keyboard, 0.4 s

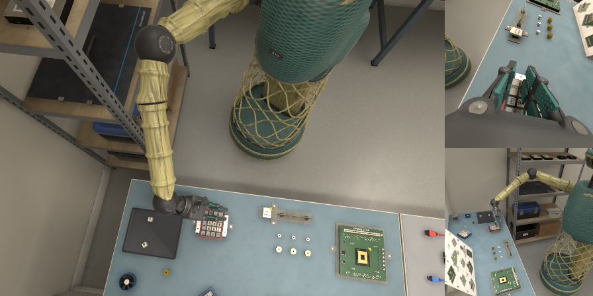R -10 1039 102, 76 65 -10, -13 0 -99, 21. Base. Camera 1109, 0 94 33, 100 0 0

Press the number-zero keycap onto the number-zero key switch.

> d1 r1 w1 x21
